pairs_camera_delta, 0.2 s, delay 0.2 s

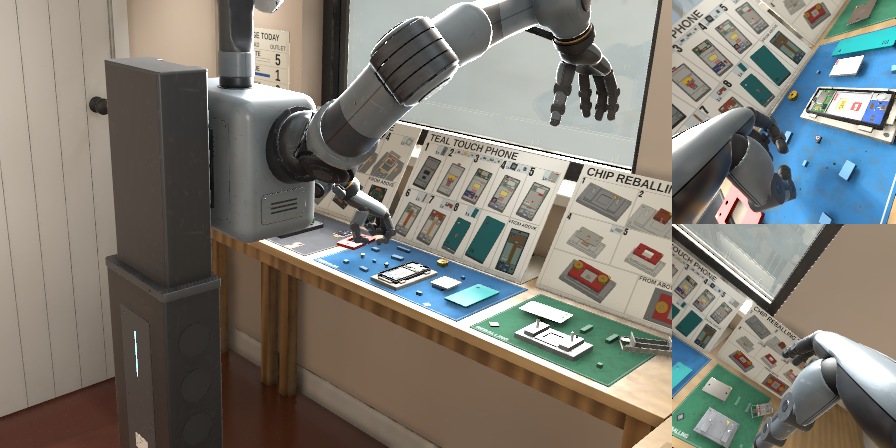R 415 -189 1324, -3 95 32, 75 -20 63, 96, tips 17 -13 122, 29 106 123, 6 107 125, -18 107 121. L 86 48 1827, -2 95 31, -97 6 -22, 6, tips 17 -31 108, 25 -62 109, 6 -44 75, -13 -40 67. Base. Camera 667, 3 -95 -32

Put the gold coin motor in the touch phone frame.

R: position x=+0 y=+0 z=+0 thumb thumb_x=+0 thumb_y=+0 thumb_z=+0 | L: position x=-29 y=-4 z=+16 rotation rx=+0.9 ry=-30.1 rz=-9.5 grip=+1 thumb thumb_x=+0 thumb_y=+1 thumb_z=+0 index index_x=+0 index_y=+0 index_z=+0 middle middle_x=+0 middle_y=+0 middle_z=+0 ring ring_x=+0 ring_y=+0 ring_z=-1 | base forward=+0 left=+0 turn_left=+0.0
